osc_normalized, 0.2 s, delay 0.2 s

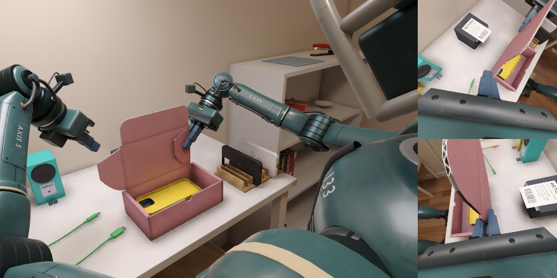R 601 -70 145, -2 73 -69, 100 6 3, 6. L 616 173 214, 25 -56 -79, -91 -41 1, 0. Base. Camera 4 331 485, 70 -58 -42, -64 -77 -2

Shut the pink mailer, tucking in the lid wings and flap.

[0.000, 0.000, 0.000, 0.000, 0.000, 0.000, 0.89, 0.014, -0.026, -0.115, 0.000, 0.000, 0.000, 1.00, 0.000, 0.000, 0.000]
